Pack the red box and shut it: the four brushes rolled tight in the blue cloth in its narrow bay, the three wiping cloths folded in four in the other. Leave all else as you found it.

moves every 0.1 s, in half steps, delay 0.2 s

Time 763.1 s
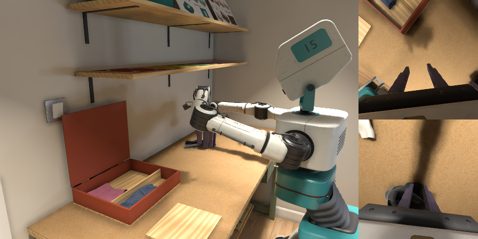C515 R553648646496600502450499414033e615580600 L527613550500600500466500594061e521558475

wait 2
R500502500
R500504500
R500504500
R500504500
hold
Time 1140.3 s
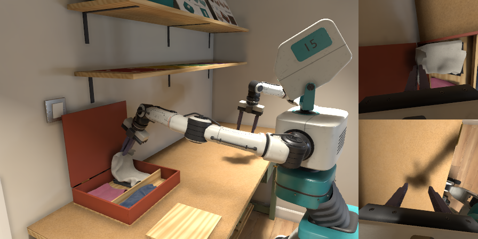C515 R591611594485598509585517450070e667562617 L431617539452583529571556459006e515566465

hold
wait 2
L504496498
L508490495
L513484491
L516480489
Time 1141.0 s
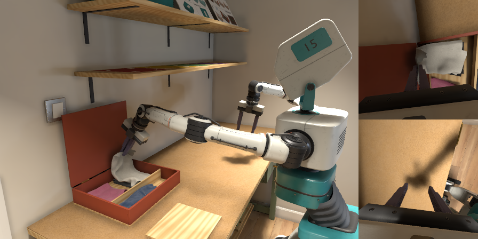C515 R591611594485599509585517450070e667562617 L431617539451582529571557459006e515565464

L516480489e503476476
L516480489500500500500e503478476
L518478490501500503500
L519478488
L517478487
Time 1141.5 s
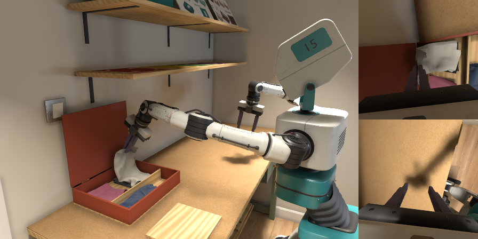C515 R591611594485599509585517450070e667562617 L435612536451582529571557459006e515561458

L516480489
L518480490500500500500
L519480488502498501500
L519482488501498503500
L519482488501498503500
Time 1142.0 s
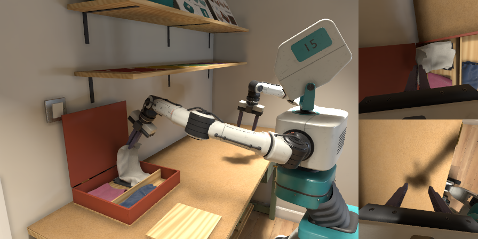C515 R591611594485599509585517450070e667562617 L440606533450581529570558459006e516558451

L519482488501498503500
L519482488503498502500
L518482490
L518480490501500503500
L521482490502498504500
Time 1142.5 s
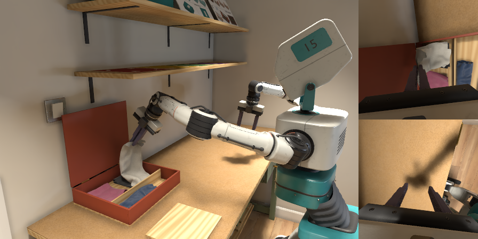C515 R591611594485599509585517450070e667562617 L446601530447579530569561461006e517555444

L519482488
L519482488501498503500
L519480488501498503500e508488479
L519480488502498504500e508488479
L519482488
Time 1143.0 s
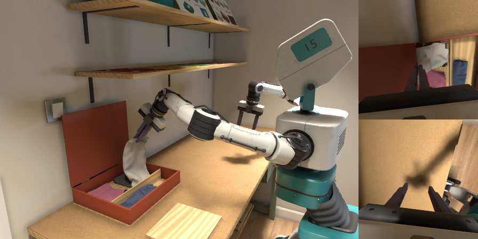C515 R591611594485599509585517450070e667562617 L451596527444577530568564463006e518554438

L519482488501496503500
L518480490502496504500
L520480491502496504500
L519480488502496501500
L519480488502496501500
